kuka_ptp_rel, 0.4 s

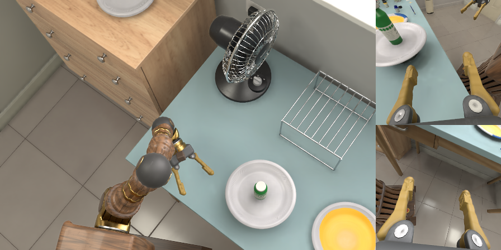R joints 140 43 25 129 31 -11 66, 401 -95 24, 23 78 -58, 96 -28 -1, 100. L joints 152 7 -75 136 -117 97 -154, 264 365 112, 59 -65 -48, -65 -73 20, 100. Torso joints 143. Camera 488 36 1611, -18 32 -93, 98 18 -12

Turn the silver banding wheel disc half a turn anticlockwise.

L: PTP_REL {A1 0.15, A2 -0.08, A3 -0.20, A4 -0.06, A5 -0.14, A6 0.02, A7 0.33}
